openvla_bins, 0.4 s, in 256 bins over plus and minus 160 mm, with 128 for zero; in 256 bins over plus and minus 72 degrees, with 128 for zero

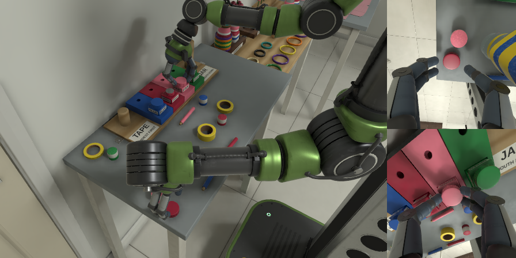R -45 -171 1009, 2 67 74, 84 -42 35, 31, tips 0 -25 145, 12 23 146, -12 23 146. L -55 175 716, -5 70 71, 52 -59 62, 47, tips 0 33 145, 12 -31 146, -12 -32 146. Base. Camera 689, 3 -69 -72

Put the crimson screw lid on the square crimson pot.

128 128 128 128 138 139 31 128 128 128 128 128 128 128 128 128 128 128 128 128 128 128 95 128 128 128 128 128 128 128 128 128 128 128 128
